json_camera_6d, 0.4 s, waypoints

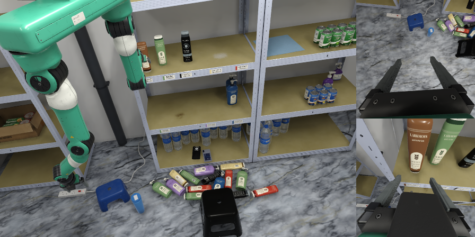R -230 -364 1715, 4 -4 100, 99 -13 -4, 80. L -518 359 1358, -2 50 87, 96 -24 16, 80. Base. Camera 2000, -13 -76 -64
{"right": {"position": [-0.230, -0.364, 1.715], "rotation": [-0.127, -0.991, -0.031, 0.991, -0.125, -0.044], "gripper": 0.080}, "left": {"position": [-0.518, 0.359, 1.358], "rotation": [-0.288, -0.832, 0.474, 0.957, -0.239, 0.163], "gripper": 0.080}, "base": [0.000, 0.000, 0.000]}

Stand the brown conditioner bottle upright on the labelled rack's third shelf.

{"right": {"position": [-0.229, -0.361, 1.712], "rotation": [-0.129, -0.991, -0.037, 0.991, -0.128, -0.045], "gripper": 0.080}, "left": {"position": [-0.518, 0.358, 1.358], "rotation": [-0.289, -0.833, 0.473, 0.957, -0.239, 0.163], "gripper": 0.080}, "base": [0.000, 0.000, 0.000]}
